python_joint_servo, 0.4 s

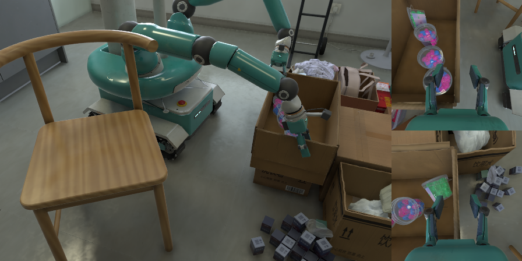R joints 3 78 32 -19 42 -5, 780 -205 303, 46 6 -89, 14 -99 0, 58. L joints 20 54 89 43 51 45, 546 161 313, 11 -78 -62, -99 -14 0, 58. Torso joints 33. Camera 820 -1068 1010, -37 68 -63, 88 48 0
right.servo_j([0.058, 1.361, 0.566, -0.331, 0.740, -0.087])
right.gripper.move(0.058)
left.servo_j([0.350, 0.941, 1.559, 0.746, 0.884, 0.782])
left.gripper.move(0.058)
torso.move(0.033)

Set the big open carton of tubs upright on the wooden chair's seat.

right.servo_j([0.056, 1.360, 0.568, -0.332, 0.741, -0.084])
right.gripper.move(0.018)
left.servo_j([0.349, 0.941, 1.558, 0.745, 0.885, 0.785])
left.gripper.move(0.018)
